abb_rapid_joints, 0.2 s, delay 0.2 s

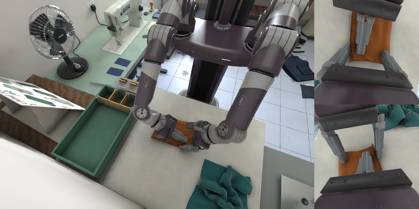R joints -1 57 38 39 -116 -65 -127, 567 3 22, 0 81 -58, 100 0 -1, 0. L joints -6 48 36 48 -139 -55 -110, 549 16 20, -5 -53 -85, -100 1 5, 93. Torso joints 698. Base. Camera 814 15 657, -49 -25 -84, -39 92 -4
T_ROB_R: MoveAbsJ [-1.2,57.2,38.5,38.6,-116.4,-65.4,-127.4], vmax, fine, tool0;
T_ROB_R: g_MoveTo 0.0;
T_ROB_L: MoveAbsJ [-6.3,48.0,36.4,48.2,-139.3,-54.5,-109.9], vmax, fine, tool0;
T_ROB_L: g_MoveTo 93.3;
Set_torso [697.8];
Set_base [0.0,0.0,0.0];

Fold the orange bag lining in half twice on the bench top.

T_ROB_R: MoveAbsJ [-1.3,57.5,38.4,38.5,-116.6,-65.1,-127.3], vmax, fine, tool0;
T_ROB_R: g_MoveTo 0.4;
T_ROB_L: MoveAbsJ [-6.4,47.9,36.6,48.8,-139.6,-54.9,-109.5], vmax, fine, tool0;
T_ROB_L: g_MoveTo 92.8;
Set_base [-0.1,0.0,0.0];
